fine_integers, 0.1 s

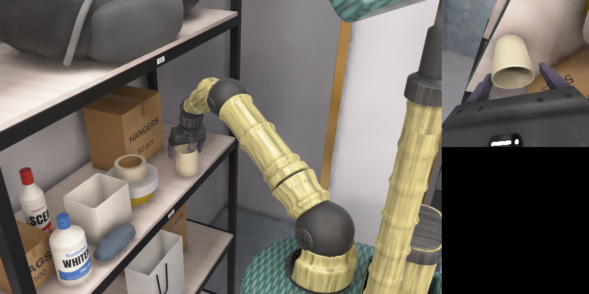R 635 -450 1145, 31 -27 -91, 66 76 0, 96. Camera -38 691 1887, 37 -79 -48, -91 -42 0
63450,-44973,114474,9581,25661,-2021,9593

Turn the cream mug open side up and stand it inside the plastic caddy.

63527,-45010,114441,9575,25652,-2031,5593
